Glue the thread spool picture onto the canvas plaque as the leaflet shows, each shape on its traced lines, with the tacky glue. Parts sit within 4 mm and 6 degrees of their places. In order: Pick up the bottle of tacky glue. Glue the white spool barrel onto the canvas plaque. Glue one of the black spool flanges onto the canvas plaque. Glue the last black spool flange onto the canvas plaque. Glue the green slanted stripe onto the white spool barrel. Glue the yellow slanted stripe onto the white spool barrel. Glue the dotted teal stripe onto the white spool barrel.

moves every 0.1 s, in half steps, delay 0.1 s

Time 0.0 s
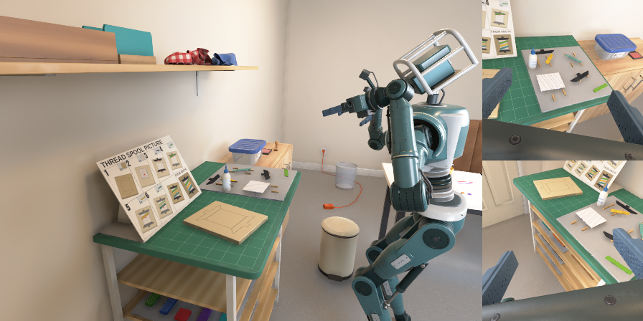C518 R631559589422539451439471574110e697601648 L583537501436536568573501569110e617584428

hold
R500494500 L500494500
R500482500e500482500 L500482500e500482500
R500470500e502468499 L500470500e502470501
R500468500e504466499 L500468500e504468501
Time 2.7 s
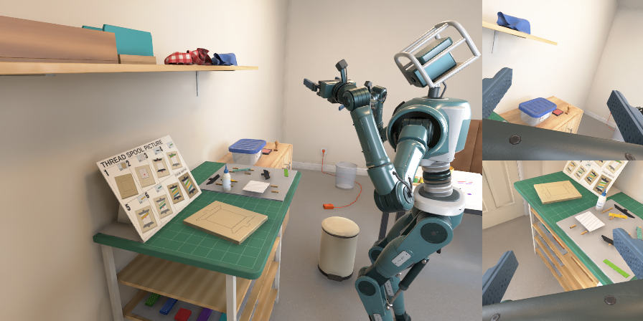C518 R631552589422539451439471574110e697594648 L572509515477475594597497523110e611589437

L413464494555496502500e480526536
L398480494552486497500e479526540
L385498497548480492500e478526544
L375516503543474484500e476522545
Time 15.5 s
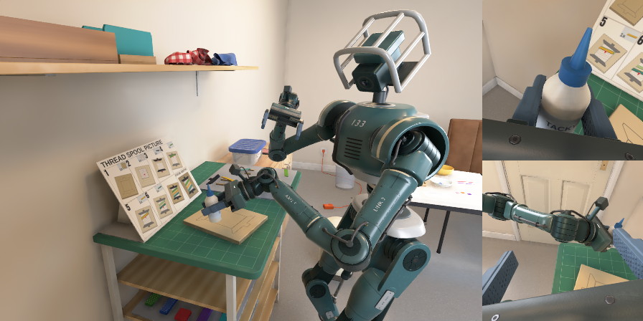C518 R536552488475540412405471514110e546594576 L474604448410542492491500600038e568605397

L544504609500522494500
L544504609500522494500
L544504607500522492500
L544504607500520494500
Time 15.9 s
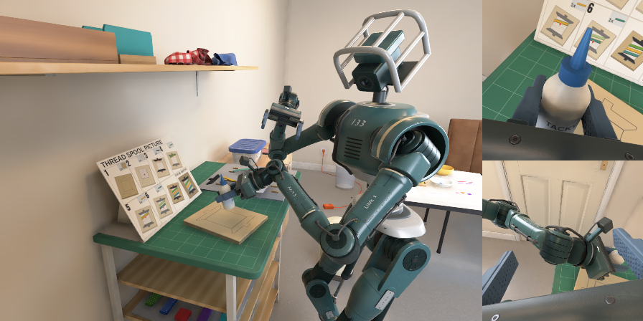C518 R536552488475540412405471514110e546594576 L483605471412546506507500600038e564606406

L544504607500518494500e488510563
L544506607499518496500
L545510605499518496500
L541510596499514496500
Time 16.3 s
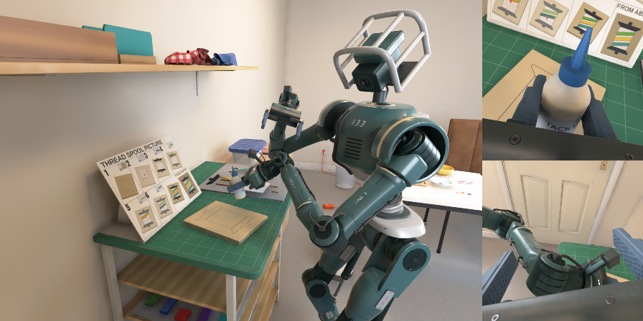C518 R536552488475540412405471514110e546594576 L492607495415550518521500598038e561608420

L537510586499512496500
L528510565501510498500
L519510544501506498500
L509508521
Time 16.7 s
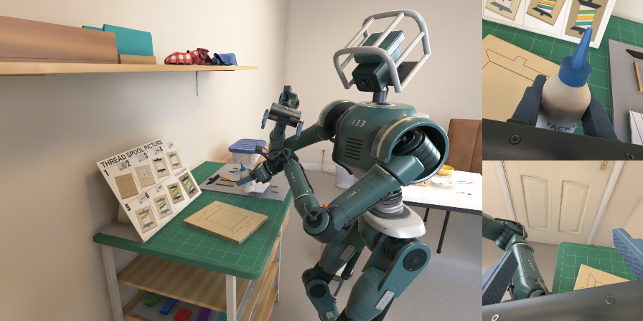C518 R536552488475540412405471514110e546594576 L500609513419552525530500595038e560608431

hold
L500500500
hold
R499502502
R493508513
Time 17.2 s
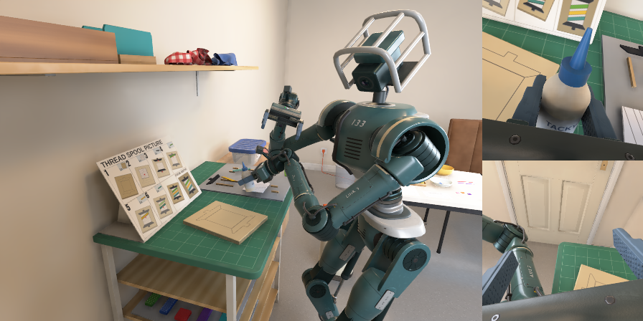C518 R536552488475540412405471514110e546594576 L501610516419553526531500595038e560608433

R481518526502502499500
R464530542503504495500
R451540553506506493500
R444550566506506491500
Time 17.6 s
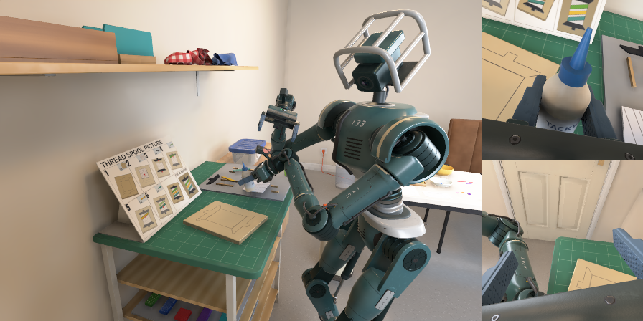C518 R532556493474541413405472515110e550597581 L501610516419553526531500595038e560608433

R443556576509508490500e555520541
R445560583509510488500e556516539
R451562584510510486500e554510537
R461562587510510486500e554506537
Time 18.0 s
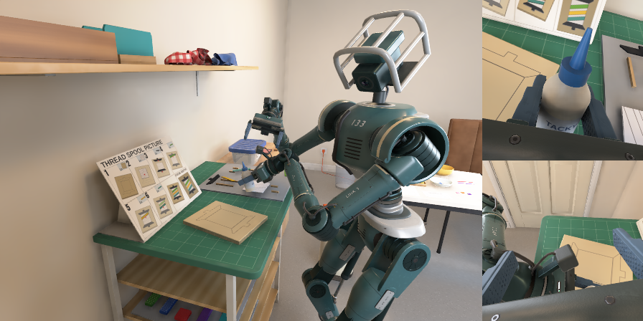C518 R520567509473548417404478519110e562601590 L501610516419553526531500595038e560608433

R470562589512512487500e555504535
R480564594512512487500e557504534
R490564594510510486500e560502530
R500564595510510486500e561502526
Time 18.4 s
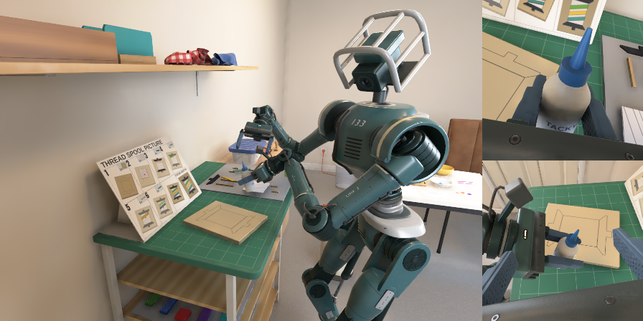C518 R513580528472557423404486525110e574603597 L501610516419553526531500595038e560608433

R508562597510510486500e562502522
R516560595508510486500e563504519
R525558593507510487500e563506512
R529554586507508489500e558508507
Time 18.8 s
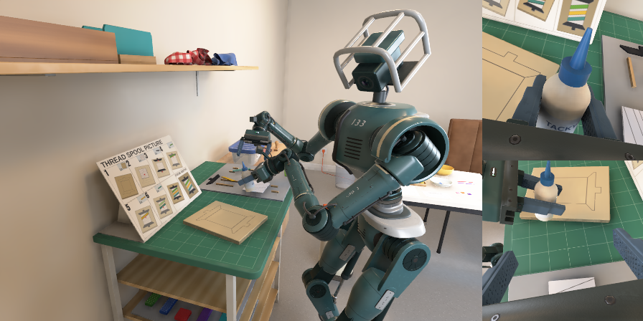C518 R514593549472564428405494531110e588603602 L501610516419553526531500595038e560608433

R530548574506506491500e549506502
R522536557504504493500e535504501
R513524538503504495500e521502499 L500498500505496497500
R505514520 L500498500536476489500
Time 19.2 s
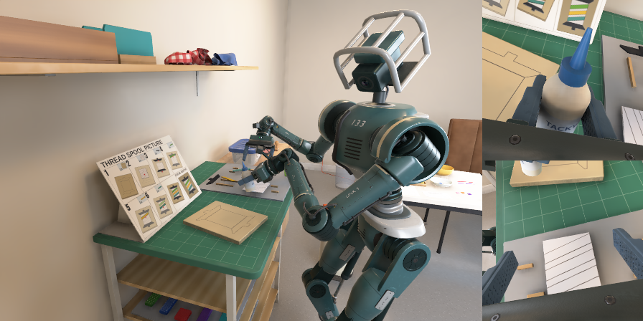C518 R520603565473568432407499536110e599605603 L501610516419553526531500595038e560608433

L500498500568456476500e555546535
L500500500584446470500
L499498498588442471500
L499498498588440471500e553530541
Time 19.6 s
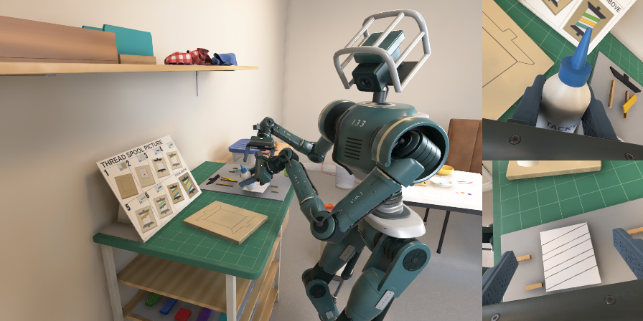C518 R520605567473569433407500537110e600605603 L501610516420554527502458591038e569615440

L500500500586442471500e525514521
L500500500586444471500e505502503
L500500500588444471500e500500500
L500500500589444469500e505502503
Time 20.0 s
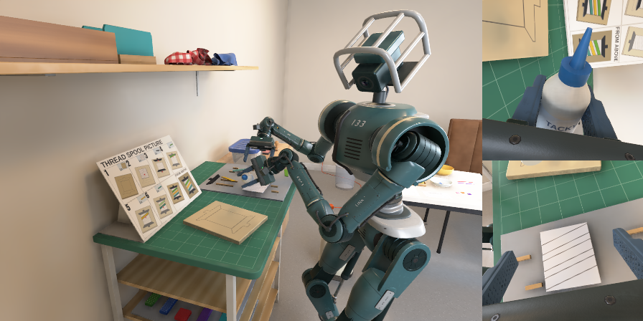C518 R520605567473569433407500537110e600605603 L501610516419553526459418540038e576619445

L502500501587444469500e499500502
L502498501587444469500e499498502
L501500498582446472500e495498495
L496504491559462480500e499502489
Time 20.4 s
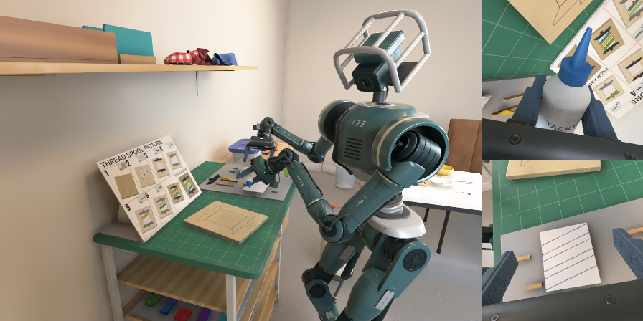C518 R520605567473569433407500537110e600605603 L501610515419553526441427465038e577619445

L493508480529482491500
L489510470520488495500
L487512463522486493500
L485514461527484493500
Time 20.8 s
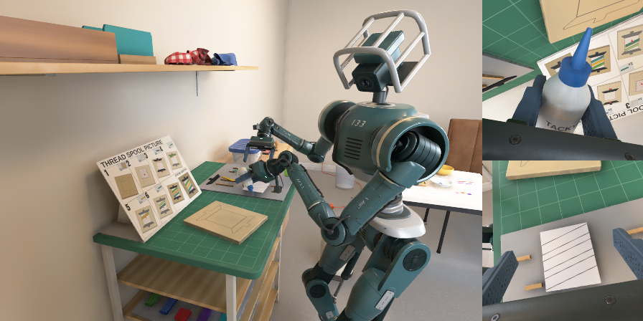C518 R520605567473569433407500537110e600605603 L500612512419553526445449434038e578621443

L486514459531482494500
L486516459531480492500e523514481
L485516461531480492500e518510480
L485518461531480492500
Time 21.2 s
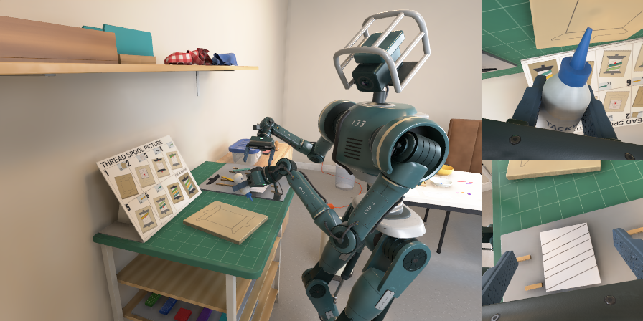C518 R520605567473569433407500537110e600605603 L497615503419551527453468418038e584624439

L485520461531480492500
L487524462529482493500
L489526464524484494500
L491526473518490494500
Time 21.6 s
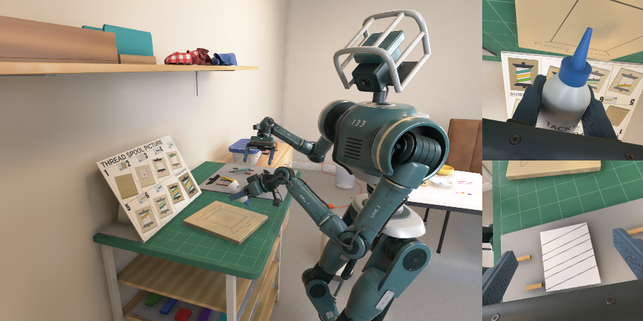C518 R520605567473569433407500537110e600605603 L494619495418550527464490407038e589626437

L494524482511494497500
L496514491
L499506496502498501500
L500500500
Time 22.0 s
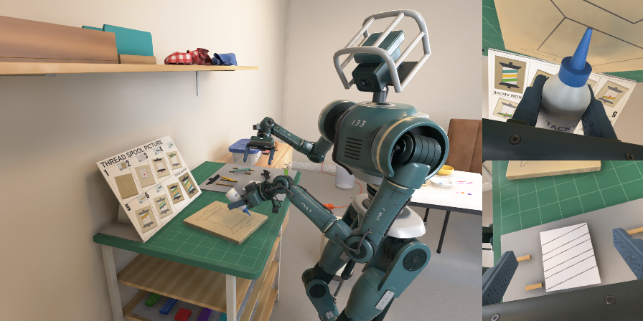C518 R520605567473569433407500537110e600605603 L493624491417550527469500405038e593628436

hold
hold
hold
L490508508
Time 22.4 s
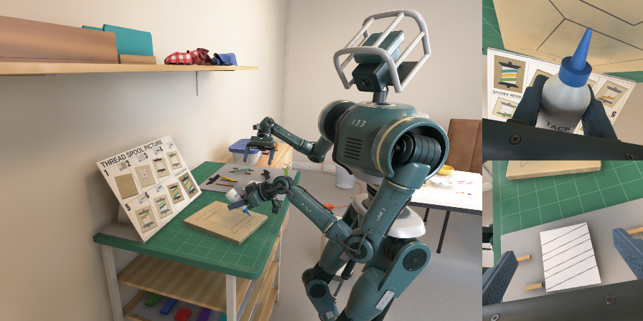C518 R520605567473569433407500537110e600605603 L493624491417549527469500405038e593628436

L482516514
L486518513
L497514505
hold
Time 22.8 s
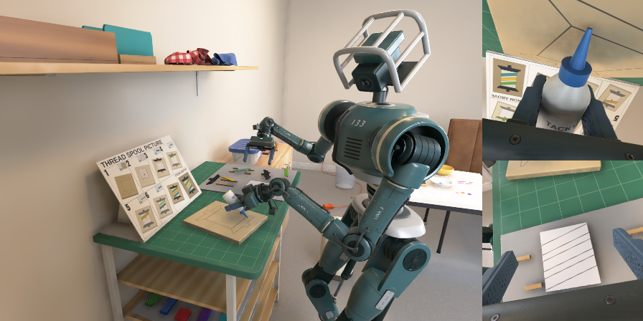C518 R520605567473569433407500537110e600605603 L490627493417549527469500405038e592627437

hold
hold
L490502483
L480500466
L472500456
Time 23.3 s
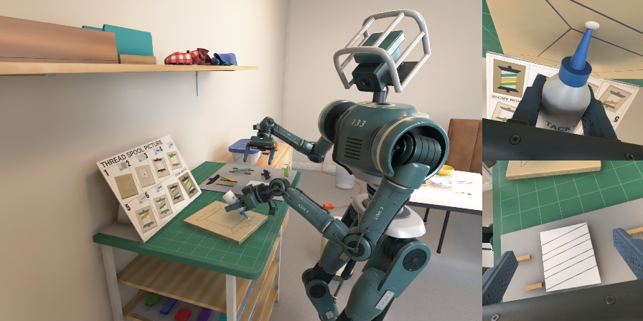C518 R520605567473569433407500537110e600605603 L490627492417550527469500405038e591627437

L472500458
L474500458
L474500458
L474500458
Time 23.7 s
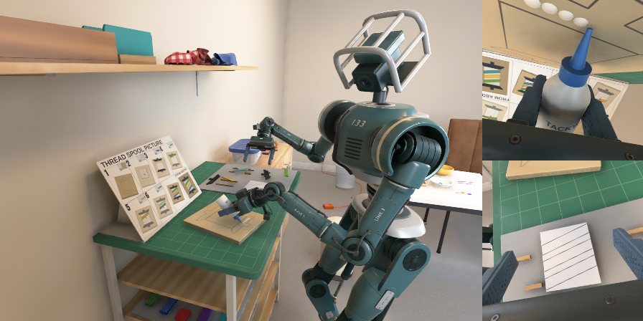C518 R520605567473569433407500537110e600605603 L484627483417550527469500405038e588626430

L475500462
L480492480498500499500
L482484504
L478488527
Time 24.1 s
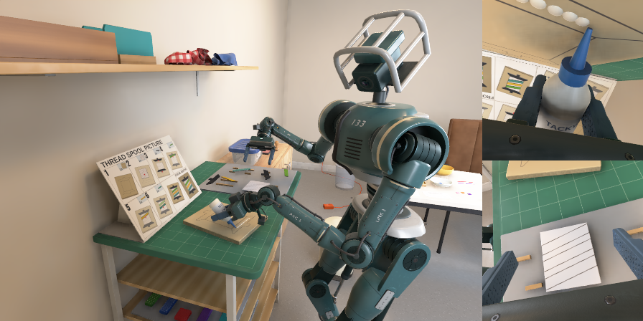C518 R520605567473569433407500537110e600605603 L479626475417550526469500405038e585625426

L472498536
L481508526
L495512511
L512510518
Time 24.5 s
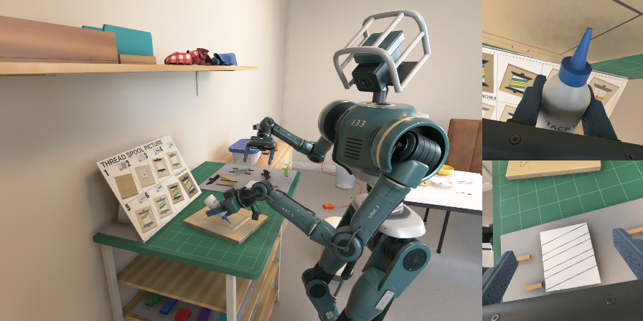C518 R520605567473569433407500537110e600605603 L474626481417550526470499405038e580623431

L522502533
L528500542
L528498544
L528498542
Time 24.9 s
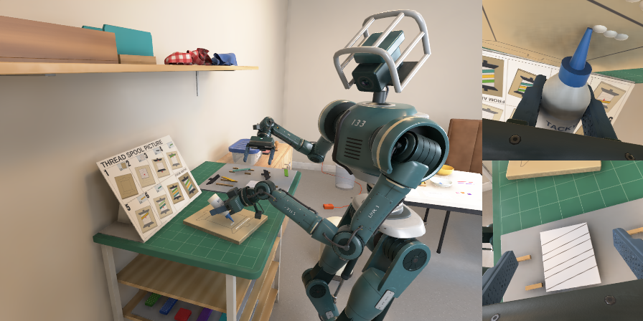C518 R520605567473569433407500537110e600605603 L478627487417550526469499405038e583624435

L522498541
L495500526
L466502505
L452500496502502501500
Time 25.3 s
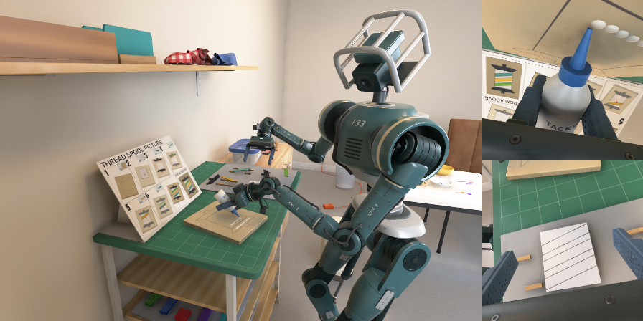C518 R520605567473569433407500537110e600605603 L481627495417550526470499405038e584624440

L450500493
L452500494
L450500495
L450500495
